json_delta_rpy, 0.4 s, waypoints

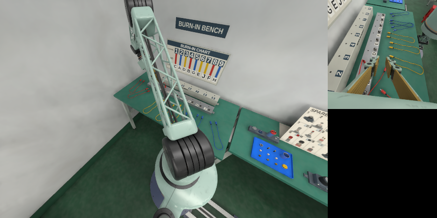R 589 -568 977, -61 -2 -79, -4 100 0, 26. Base. Camera 23 147 1648, 36 -52 -78, -82 -57 0

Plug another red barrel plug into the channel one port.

{"arm": {"position": {"x": 7.1, "y": 25.5, "z": -45.1}, "rotation": {"roll": -0.5, "pitch": 19.4, "yaw": -10.5}}, "base": {"forward": -0.1, "left": 0.0, "turn_left": 0.0}}
